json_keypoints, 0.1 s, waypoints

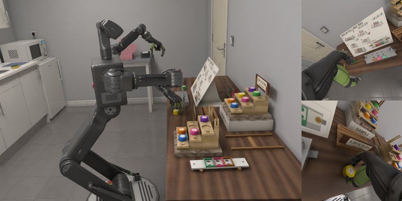R 426 33 25, 0 0 -100, 71 -70 0, 36, tips 15 18 124, 24 69 125, 7 69 125, -10 40 64, -21 39 58. L 401 399 332, 0 -2 -100, -100 0 0, 56, tips 15 -12 124, 23 -82 126, 6 -82 125, -10 -40 66, -22 -39 60. Base. Camera 2 -1421 671, 16 92 -35, 98 -20 -7
{"right": {"points": [425.9, 32.6, 144.6, 406.4, 52.2, 24.6, 445.9, 12.9, 24.7], "thumb": [15.1, 18.0, 124.1], "index": [23.7, 68.9, 125.3], "middle": [6.7, 68.7, 125.3], "ring": [-10.1, 40.4, 64.3], "little": [-21.2, 39.4, 58.4]}, "left": {"points": [401.2, 401.0, 452.4, 363.4, 398.9, 332.4, 439.1, 399.1, 332.5], "thumb": [14.7, -11.6, 124.3], "index": [23.3, -82.0, 125.6], "middle": [6.5, -82.5, 125.3], "ring": [-9.8, -40.4, 65.9], "little": [-21.6, -38.9, 59.6]}, "base": [0.0, 0.0, 0.000]}

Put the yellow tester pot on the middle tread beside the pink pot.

{"right": {"points": [426.3, 31.7, 145.4, 411.7, 47.2, 25.5, 440.9, 17.7, 25.3], "thumb": [16.0, 28.8, 122.6], "index": [23.2, 64.4, 124.4], "middle": [6.6, 64.2, 124.0], "ring": [-10.1, 40.3, 61.4], "little": [-20.2, 39.3, 56.0]}, "left": {"points": [400.9, 401.1, 452.2, 363.2, 399.4, 332.1, 439.6, 399.5, 332.4], "thumb": [14.7, -11.7, 124.4], "index": [23.2, -81.8, 125.6], "middle": [6.5, -82.6, 125.3], "ring": [-9.8, -40.4, 66.0], "little": [-21.4, -38.9, 59.6]}, "base": [0.0, 0.7, 0.000]}
